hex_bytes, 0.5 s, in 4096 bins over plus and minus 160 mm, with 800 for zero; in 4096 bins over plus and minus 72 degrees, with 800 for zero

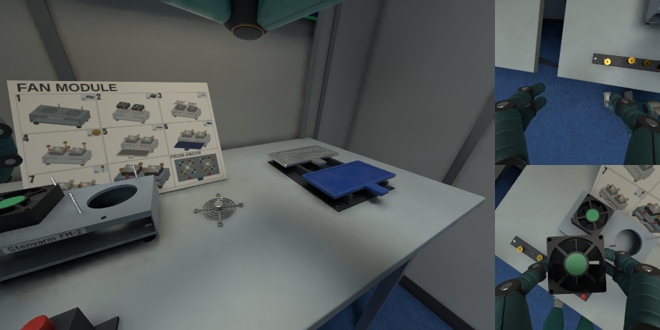R -283 70 113, -32 93 18, 48 -1 88, 74, tips 0 -48 145, 12 44 147, -12 44 147. L -424 56 -152, -25 96 13, 85 15 51, 96, tips 0 57 145, 12 -56 147, -12 -55 147. Base. Head -46 25. Camera 250, 0 42 91, 100 0 0

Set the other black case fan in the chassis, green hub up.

7FB8017FB8008008008828008008008008008008008008008008008008008008003C1800800800800800800800800800974B166A2800800
